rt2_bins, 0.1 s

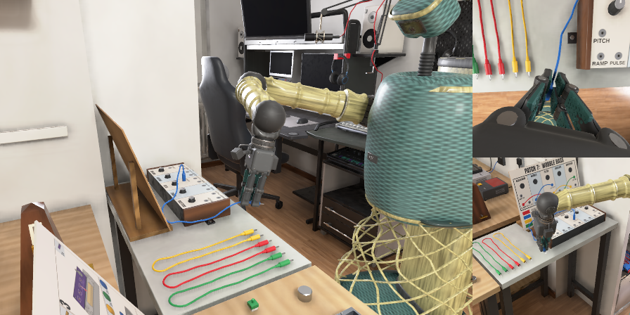R 679 202 74, 22 4 -97, 4 -100 -3, 10. Base. Camera 846 1029 471, -15 -94 -31, -99 16 -1

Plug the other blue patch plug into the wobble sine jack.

0 131 123 134 130 115 130 254 128 128 128
